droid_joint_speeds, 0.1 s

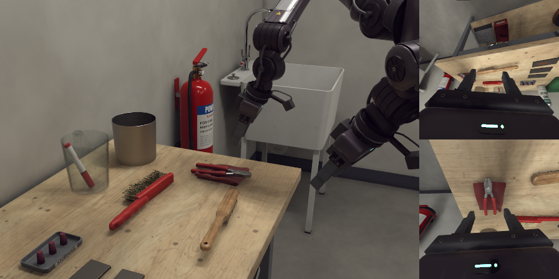R joints 8 112 -37 133 -49 -21 164, 338 -435 127, 26 -23 -94, 65 76 0, 67. L joints 78 37 -82 132 -67 -21 113, 353 -33 195, 22 -48 -85, 91 42 0, 60. Torso joints 857. Camera 860 586 582, -36 -85 -38, -92 39 1

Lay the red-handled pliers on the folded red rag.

done
